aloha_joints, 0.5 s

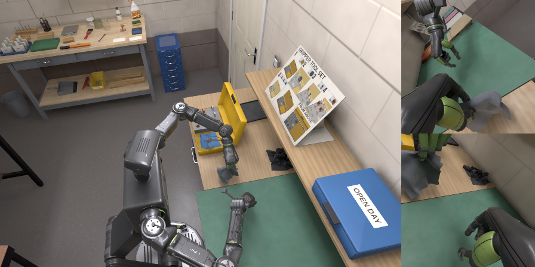R joints 82 41 -91 108 65 -51 41, 481 -55 100, -9 11 -99, 81 58 0, 14, tips 15 26 124, 15 67 125, 7 44 74, -10 40 66, -21 39 60. L joints 94 54 -99 98 120 -59 -54, 458 170 140, 1 0 -100, -3 100 0, 0, tips 16 -38 123, 17 -54 123, 7 -45 63, -10 -43 56, -22 -42 51. Torso joints 397. Base. Camera 207 -699 1397, 8 68 -73, 98 -18 -6
[1.638, 0.939, -1.721, 1.716, 2.097, -1.030, -0.940, 0.00, 0.016, -0.038, 0.123, 0.017, -0.054, 0.123, 0.007, -0.045, 0.063, -0.010, -0.043, 0.056, -0.022, -0.042, 0.051, 1.425, 0.719, -1.592, 1.892, 1.139, -0.892, 0.718, 0.15, 0.015, 0.026, 0.124, 0.015, 0.067, 0.125, 0.007, 0.044, 0.074, -0.010, 0.040, 0.066, -0.021, 0.039, 0.060, 0.397, 0.000, 0.000, 0.000]

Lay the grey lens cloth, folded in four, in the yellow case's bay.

[1.620, 1.012, -1.708, 1.734, 2.103, -1.059, -0.992, 0.00, 0.017, -0.047, 0.120, 0.018, -0.046, 0.120, 0.007, -0.045, 0.063, -0.011, -0.042, 0.056, -0.022, -0.042, 0.051, 1.425, 0.718, -1.592, 1.892, 1.139, -0.892, 0.718, 0.14, 0.015, 0.026, 0.124, 0.015, 0.067, 0.125, 0.006, 0.043, 0.074, -0.010, 0.040, 0.066, -0.021, 0.039, 0.060, 0.397, 0.000, 0.000, 0.000]
